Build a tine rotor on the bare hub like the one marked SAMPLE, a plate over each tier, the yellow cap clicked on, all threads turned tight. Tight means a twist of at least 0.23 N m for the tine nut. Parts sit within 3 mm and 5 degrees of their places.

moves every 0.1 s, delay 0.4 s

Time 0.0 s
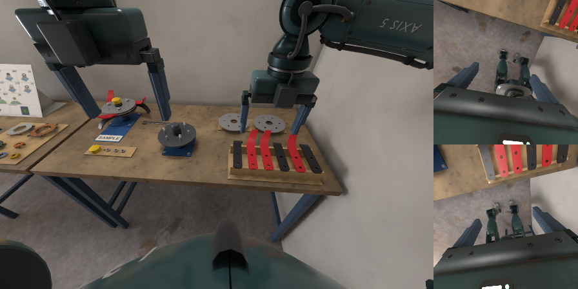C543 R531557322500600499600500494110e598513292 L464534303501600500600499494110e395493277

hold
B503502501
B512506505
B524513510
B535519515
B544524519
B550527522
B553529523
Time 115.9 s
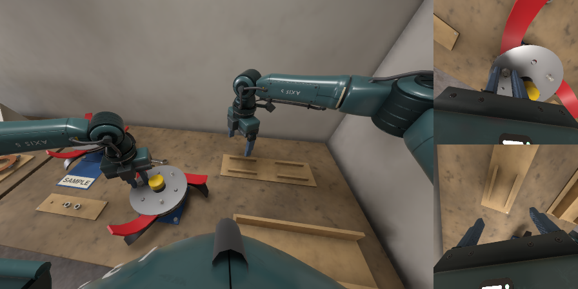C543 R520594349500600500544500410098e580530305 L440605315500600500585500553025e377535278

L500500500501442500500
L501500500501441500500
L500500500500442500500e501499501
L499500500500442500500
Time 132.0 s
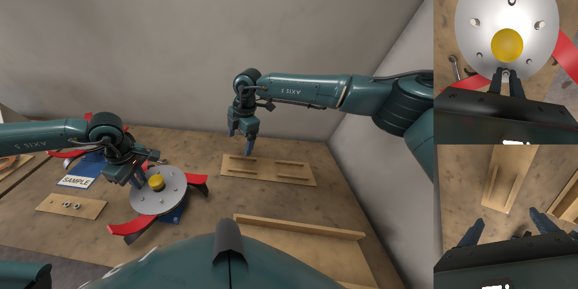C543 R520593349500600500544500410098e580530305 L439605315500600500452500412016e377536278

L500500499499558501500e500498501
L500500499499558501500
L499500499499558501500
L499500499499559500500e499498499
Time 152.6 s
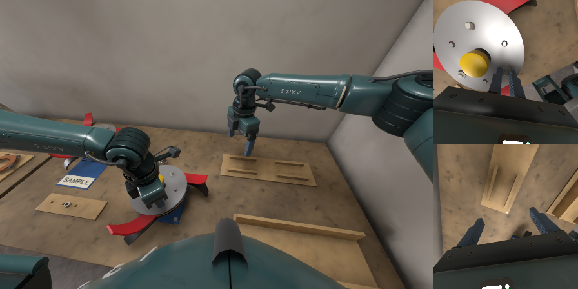C543 R520594349500600500544500410098e580530305 L458604301500600501558500418025e387529291

L501500500500447500500
L502500500501442500500
L501500500501441500500e500501501
L501500501500442499500
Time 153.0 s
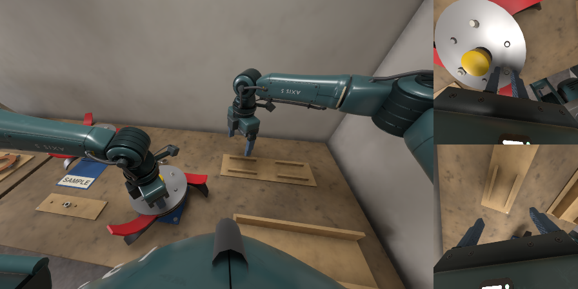C543 R520594349500600500544500410098e580530305 L459604301500600500576501435025e388529291

L501500501500442499500
L500500500501441500500e501500501
L500500500501441500500
L501500500500442499500
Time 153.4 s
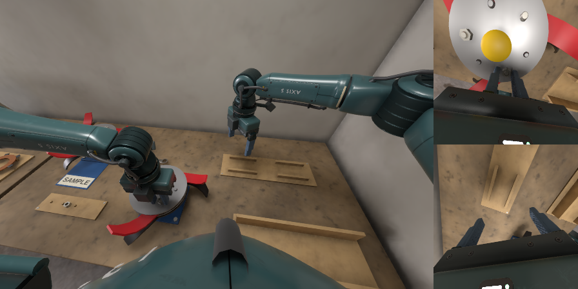C543 R520593349500600500544500410098e580530305 L459604301499600500599501516025e388529292

L500500500500442499500e499502499
L500500500501442500500
L500500500501442500500
L500500500500442500500e500501500
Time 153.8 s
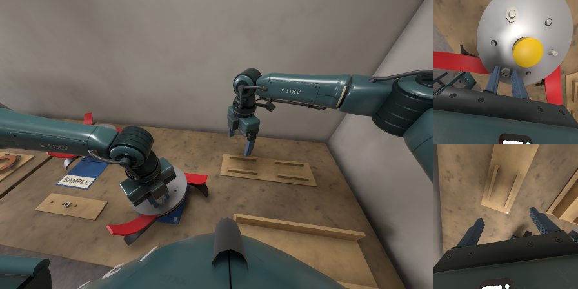C543 R520594349500600500544500410098e580530305 L459604301500600500551500586025e388531292

L500500500500442499500
L501500500501442499500
L500500499501441500500e500501500
L500500500500442500500
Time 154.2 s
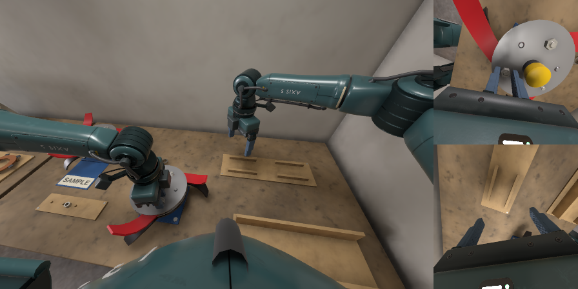C543 R520594349500600500544500410098e580530305 L459604301499600500467500594025e388531292

L500500500500442500500
L500500500500442500500e500501500
L500500500501442500500
L500500500501442500500e500500500
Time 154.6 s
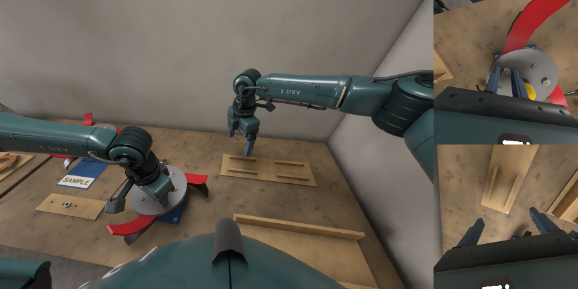C543 R520594349500600500544500410098e580530305 L459604301500600500406500535025e387532292

L500500500500441499500
L500500500500441499500
L500500500500455500500e501499501
L500500500500478500500
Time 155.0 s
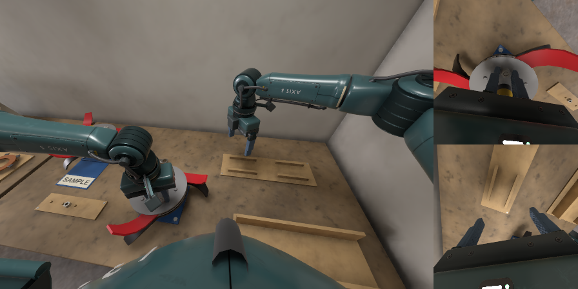C543 R520593349500600500544500410098e580530305 L459604301500600501413500452025e387532292

hold
hold
hold
L500500500500500500488
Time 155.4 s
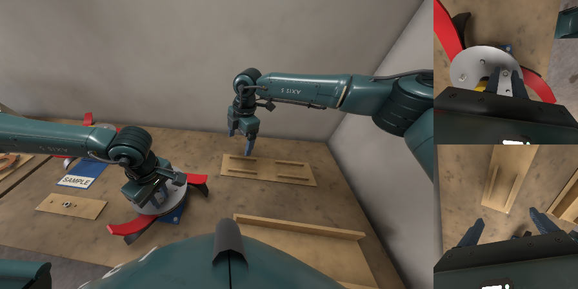C543 R520594349500600500544500410098e580530305 L459604301500600500458500409025e387533291

hold
hold
hold
L500500500500513500500
L500500500500536501496
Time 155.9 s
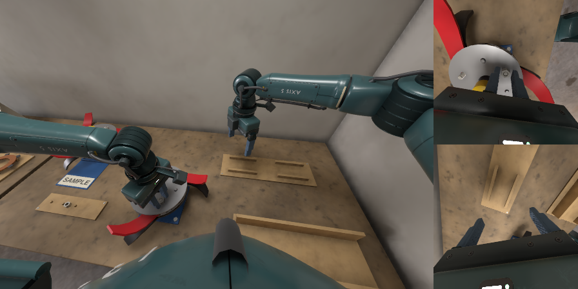C543 R520594349500600500544500410098e580530305 L459604301500600500459500409017e387533291

L500500500500552501500
L500500500500557500500e499498499
L500500500499558500500
L500500500499559501500
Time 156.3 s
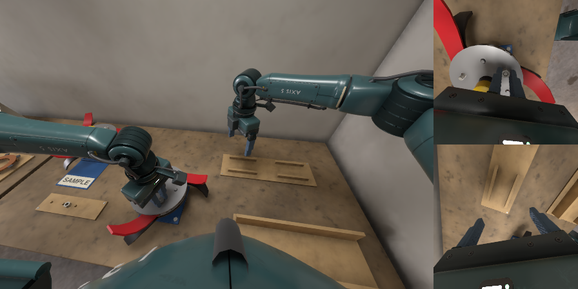C543 R520594349500600500544500410098e580530305 L459604301500600500445500416016e387533292

L500500500500559500500e501497500
L500500500500558500500
L500500500500558500500
L500500500499558500500e500497500
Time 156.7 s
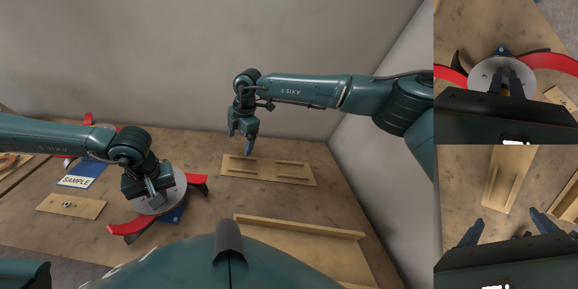C543 R520593349500600500544500410098e580530305 L459604301500600500401500486016e387532292

L500500500499558501500
L500500500500559501500
L500500500500559500500e500498500
L500500500499558500500
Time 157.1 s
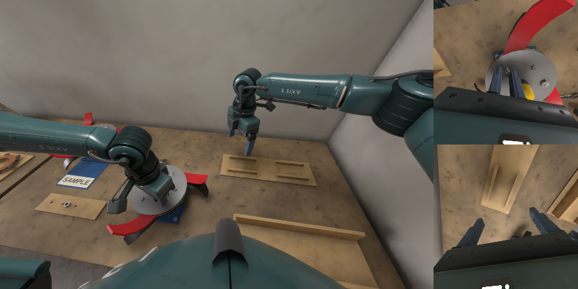C543 R520593349500600500544500410098e580530305 L459604301500600500426500567016e387531291

L500500500499557500500
L500500500499558500500e501497500
L500500500500559501500
L500500500500559501500
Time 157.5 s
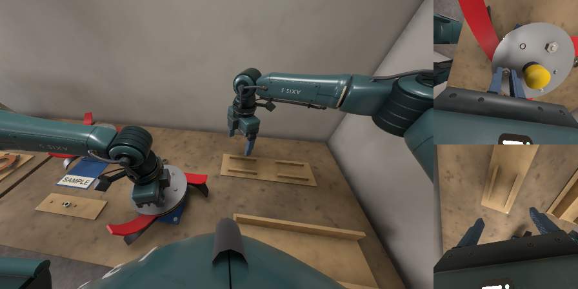C543 R520594349500600500544500410098e580530305 L459605301500600500504500600016e388531292

L500500499499558501500e501497501
L500500499499558501500
L500500499499559501500
L500500500499558501500e501497501
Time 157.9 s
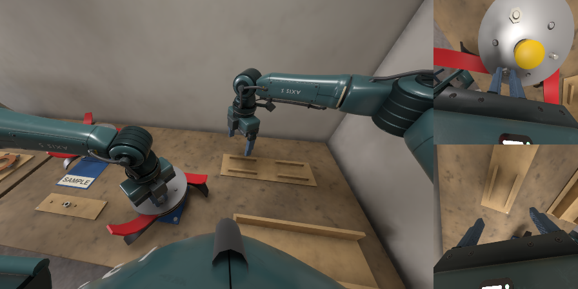C543 R520593349500600500544500410098e580530305 L459604301499600501579500561016e388530292

L500500500499558501500
L500500500499558501500
L500500500499545500500
L500500500500522500500
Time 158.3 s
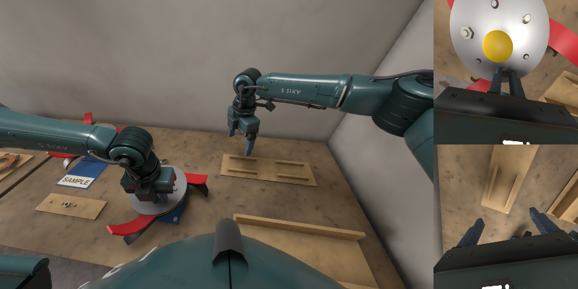C543 R520593349500600500544500410098e580530305 L459604301500600501598501479016e388529292

hold
hold
L499500500500499500510
L499500500500499500508
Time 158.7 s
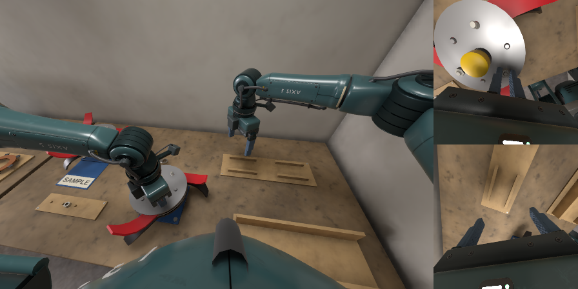C543 R520594349500600500544500410098e580530305 L459604301500600500559500419016e388529292

hold
hold
L501500500500496500500e502496501
L501500500500476500500e501497501
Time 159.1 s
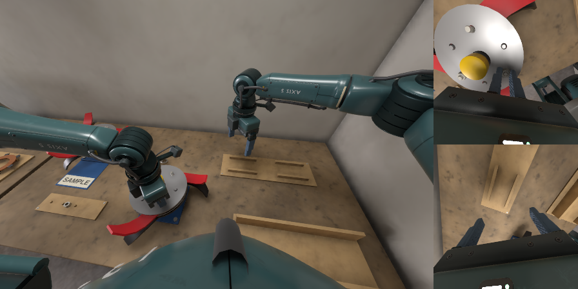C543 R520594349500600500544500410098e580530305 L459604301500600501558501419023e388529292

L500500500500455500500
L500500500500444500500
L500500500501442500500e501501501
L500500500501441500500
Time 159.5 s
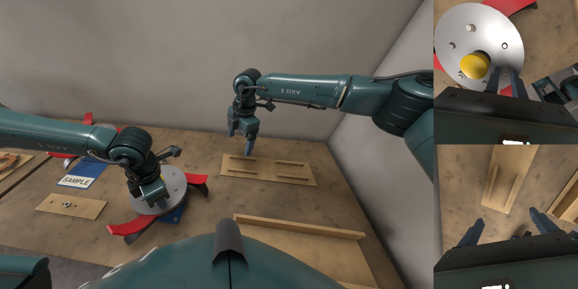C543 R520593349500600500544500410098e580530305 L459604301500600501564501423024e389528292

L500500500501442499500
L500500500501442499500e498501499
L500500499500442500500
L500500500500442500500
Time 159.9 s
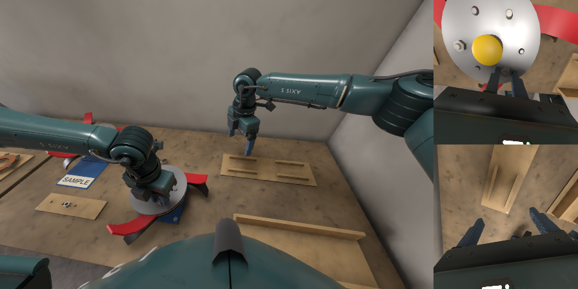C543 R520593349500600500544500410098e580530305 L459604301499600500600501494024e389529292

L500501500500442499500e500501499
L500500500501442499500
L500499500501442500500
L500500500500442500500e500501500
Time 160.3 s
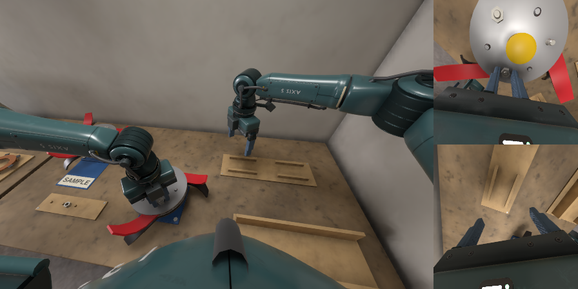C543 R520594349500600500544500410098e580530305 L459605301499600500568501573024e388531292

L501500500500441499500
L501500500501442500500
L500500500501443500500e500502500
L500500500500443500500
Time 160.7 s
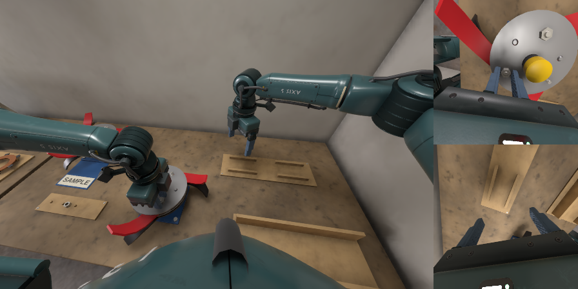C543 R520594349500600500544500410098e580530305 L459604301499600500488500599024e388531292

L500500500500442500500
L500500500501442500500e500501500
L500500500501441500500
L500500500501441499500
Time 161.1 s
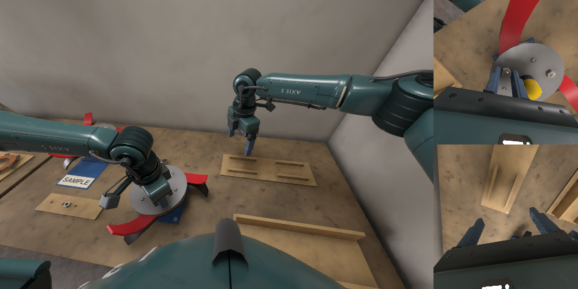C543 R520593349500600500544500410098e580530305 L459604301500600500416500555024e388532292

L500500500500442499500e499501499
L500501499500442500500
L500500500500446500500
L500500500500467500500
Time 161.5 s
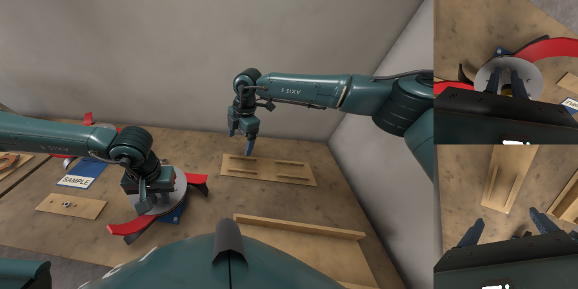C543 R520593349500600500544500410098e580530305 L460604301500600500404500471024e387533292

L500500500500488500500
hold
L500500500
L500500500500500500489
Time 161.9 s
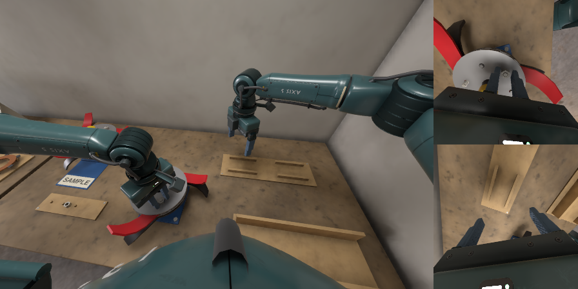C543 R520594349500600500544500410098e580530305 L459605301500600500454500411024e387534292

hold
hold
hold
L500500500500504500500
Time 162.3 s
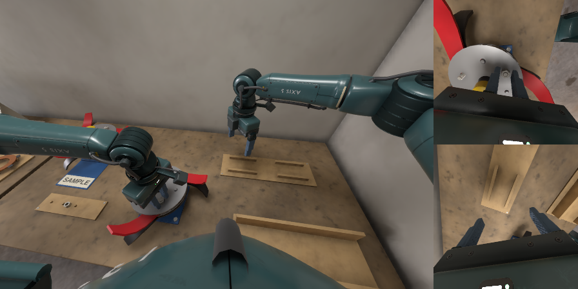C543 R520594349500600500544500410098e580530305 L459605301500600500459500409024e387534292

L500500500500525500496e500495500
L500500500500546500500
L500500500500556500500
L500500500500558500500e502498500
